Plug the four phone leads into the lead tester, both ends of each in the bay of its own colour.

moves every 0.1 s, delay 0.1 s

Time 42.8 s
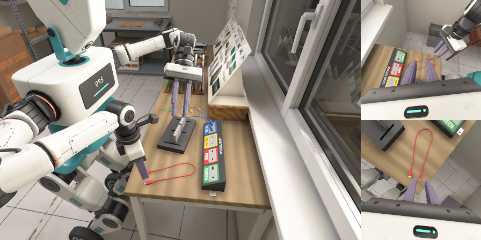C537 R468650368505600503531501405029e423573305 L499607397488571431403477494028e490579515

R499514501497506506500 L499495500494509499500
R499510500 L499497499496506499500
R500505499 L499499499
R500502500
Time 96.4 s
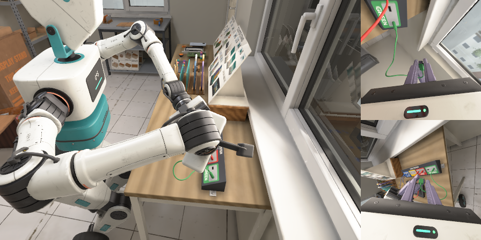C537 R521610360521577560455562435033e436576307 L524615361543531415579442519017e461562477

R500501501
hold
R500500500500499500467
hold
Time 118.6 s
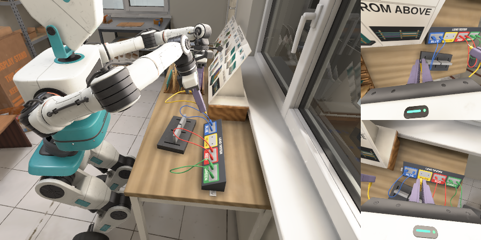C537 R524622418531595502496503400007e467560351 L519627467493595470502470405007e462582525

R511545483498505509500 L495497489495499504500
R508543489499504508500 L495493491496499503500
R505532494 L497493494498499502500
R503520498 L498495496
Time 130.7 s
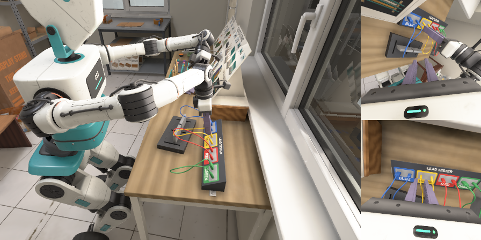C537 R527641421516599499489501401021e473568360 L510616451471565430535440428025e463591526

R469458493500500501538 L500500500500500500534
R468461491e484475483
R469465491
R477473493
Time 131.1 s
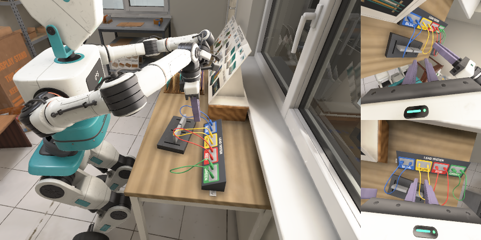C537 R514623418516599499489501401022e466557352 L510616451471565430535440428025e463592526

R486482496
R493492498
hold
hold
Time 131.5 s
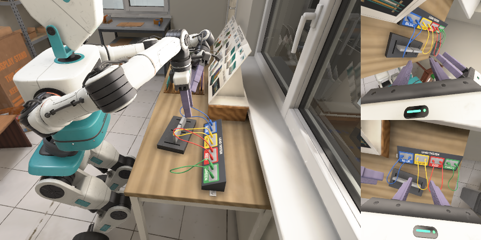C537 R508616416516599499489501401059e464555350 L510616451471565430535440428059e463592526

hold
hold
hold
hold
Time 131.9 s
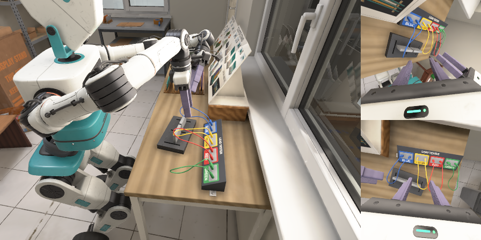C537 R508616416515599499489501401059e464555350 L510616451471565430535440428059e463592526

hold
hold
hold
hold
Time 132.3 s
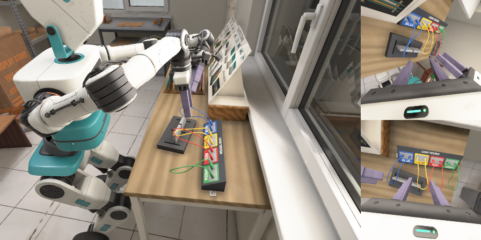C537 R508616416515599499489501401059e464555350 L510616451471565430535440428059e463592526

done
